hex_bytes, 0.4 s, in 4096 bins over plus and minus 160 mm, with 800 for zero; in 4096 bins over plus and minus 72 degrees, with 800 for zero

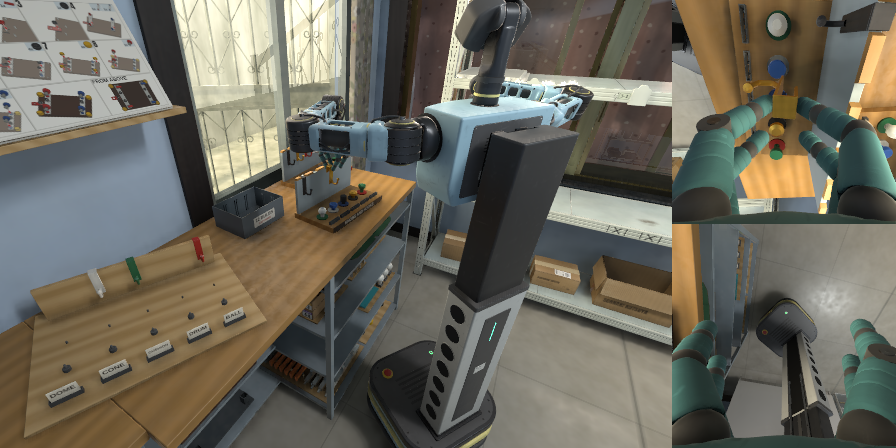R 517 405 1270, 0 100 0, 96 0 -29, 112, tips 19 -66 131, 19 66 131, -19 66 131, -19 -66 131. L -10 462 1201, 1 100 -1, -81 1 59, 15, tips 18 16 131, 19 -15 133, -19 -22 131, -19 22 131. Base. Camera 676, 0 52 86, 100 0 0

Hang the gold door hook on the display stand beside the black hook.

8008008008008008000008008008008008008008008008008008008007D1AFE81180A7FD7E7FEE800800800800800800800800800800800800800800800
